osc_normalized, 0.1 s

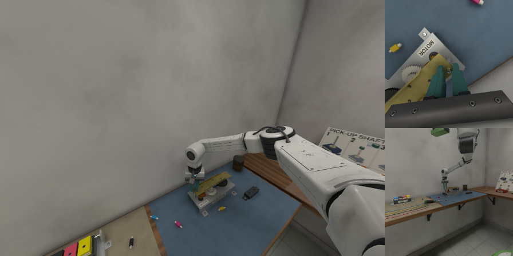R 765 -317 982, 0 0 -100, 82 57 0, 17. Base. Camera 493 117 1533, 51 -78 -37, -84 -55 0

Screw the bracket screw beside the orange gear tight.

[0.002, 0.000, -0.005, 0.000, -0.001, 0.269, 0.64, 0.000, 0.000, 0.000]
